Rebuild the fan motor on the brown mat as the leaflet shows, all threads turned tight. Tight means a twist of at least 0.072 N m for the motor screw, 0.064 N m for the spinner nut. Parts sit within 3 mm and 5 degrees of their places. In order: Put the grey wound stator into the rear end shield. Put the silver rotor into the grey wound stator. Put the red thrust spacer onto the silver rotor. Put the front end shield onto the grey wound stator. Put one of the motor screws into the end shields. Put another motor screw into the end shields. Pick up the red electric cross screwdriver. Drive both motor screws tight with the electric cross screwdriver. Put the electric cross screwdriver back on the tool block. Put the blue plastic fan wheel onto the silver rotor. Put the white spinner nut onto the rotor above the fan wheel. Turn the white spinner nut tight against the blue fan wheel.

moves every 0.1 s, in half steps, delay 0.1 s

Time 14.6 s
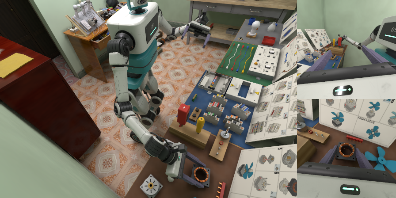C549 R537680297572564473465499406074e448658372 L554622462459507409412471538128e534657566

R439460561500512498500e449532551
R430466568500514498500e441532561
R428468570500516498500e443528565
R430468568500514500500e449522565
R435472564500514500500
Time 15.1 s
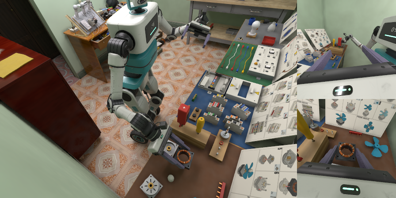C549 R519673313568564464454500411074e433666389 L554622462458507409412471538128e534657565

R445480553500514498500
R458490540500510498500
R471496526500506500500
R485498515
hold
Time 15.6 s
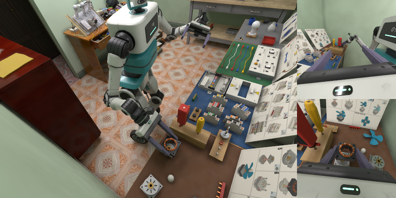C549 R509671323565564459446500416074e426669400 L554622462459507409412471538128e534657566

R498496502
hold
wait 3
R498502508
R497508514500500498500
R497510516
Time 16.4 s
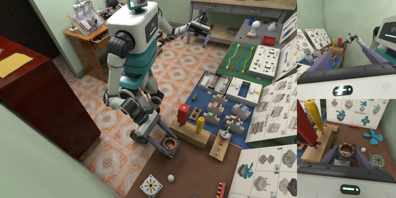C549 R509671324565564459447500415074e426669402 L554622462459507409412471538128e534657566

R497510514
R499510510
R498510506
R498512504
R498516502
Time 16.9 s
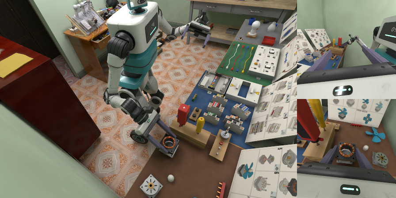C549 R508675327565564459447500416074e425670406 L554622462459507409412471538128e534657566

R500524500
R500528500
R500524502
R498518502
R498508500
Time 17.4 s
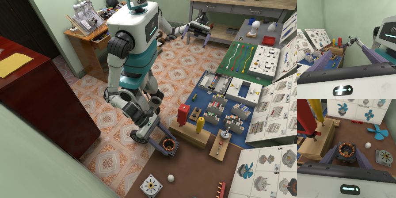C549 R508682327565564459447500415074e424670410 L554622462459507409412471538128e534657566

hold
hold
R500500500500500500516
hold
hold
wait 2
